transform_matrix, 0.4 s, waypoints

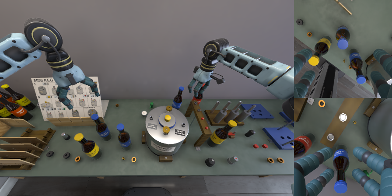R 559 -267 994, -1 1 -100, -56 83 1, 27, tips 18 -22 131, 19 22 131, -19 22 131, -19 -21 131. L 433 259 1072, 0 0 -100, 66 -75 0, 86, tips 19 51 131, 19 -51 131, -19 -51 131, -19 51 131. Base. Head 0 45. Camera 135 0 1368, 70 0 -71, 0 -100 0
right matrix: -0.829 -0.559 -0.008 0.559 -0.559 0.829 0.013 -0.267 -0.001 0.015 -1.000 0.994; gripper: 0.027; thumb: 0.018 -0.022 0.131; index: 0.019 0.022 0.131; middle: -0.019 0.022 0.131; ring: -0.019 -0.021 0.131
left matrix: 0.751 0.661 0.001 0.433 0.661 -0.751 -0.003 0.259 -0.001 0.003 -1.000 1.072; gripper: 0.086; thumb: 0.019 0.051 0.131; index: 0.019 -0.051 0.131; middle: -0.019 -0.051 0.131; ring: -0.019 0.051 0.131
base: 0.000 0.000 0.000
head: -0.001 0.786

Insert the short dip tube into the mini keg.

right matrix: -0.903 -0.431 0.000 0.578 -0.431 0.902 0.003 -0.292 -0.002 0.003 -1.000 0.923
left matrix: 0.751 0.661 0.000 0.434 0.661 -0.751 -0.002 0.259 -0.001 0.002 -1.000 1.072; middle: -0.019 -0.051 0.132
